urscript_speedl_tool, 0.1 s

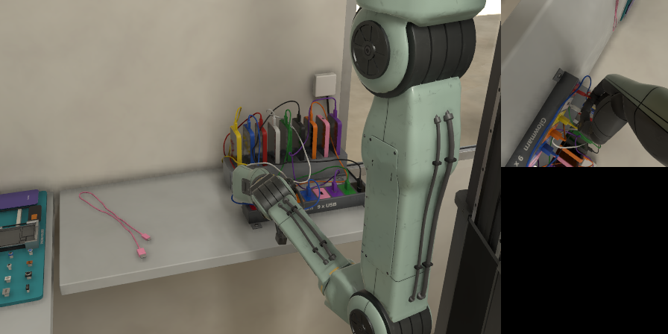R 39 682 1195, 47 30 83, -88 15 44, 0, tips 22 49 130, 25 63 132, 8 54 75, -14 52 67. Camera 1612, 0 47 88, 100 1 0

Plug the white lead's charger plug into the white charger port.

speedl(in_tool([0.009, -0.003, -0.003, 0.00, 0.00, 0.00]), a=5)
rq_move(255)
set_thumb([0.000, 0.000, 0.000])
set_index([0.000, 0.000, 0.000])
set_middle([0.000, 0.000, 0.000])
set_ring([0.000, 0.000, 0.000])
